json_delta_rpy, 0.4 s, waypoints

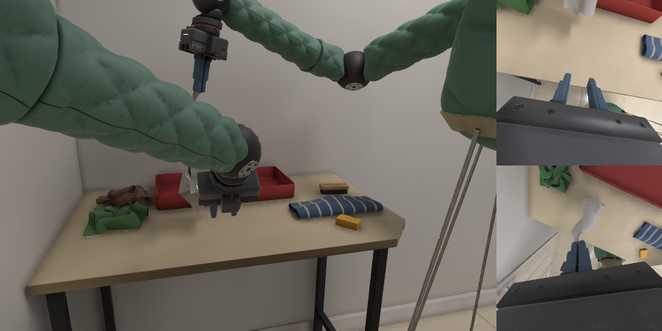R 667 237 367, 0 20 -98, 13 -97 -20, 2. L 489 302 126, 57 -30 -77, -47 -88 0, 32. Base. Camera -55 697 417, 73 -62 -28, -65 -76 0

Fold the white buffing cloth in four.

{"right": {"position": {"x": 0.2, "y": -0.1, "z": 0.0}, "rotation": {"roll": 0.0, "pitch": 0.0, "yaw": -0.1}, "grip": 0.00}, "left": {"position": {"x": 16.2, "y": 6.5, "z": 3.0}, "rotation": {"roll": -1.7, "pitch": -2.9, "yaw": -1.6}, "grip": 0.32}}
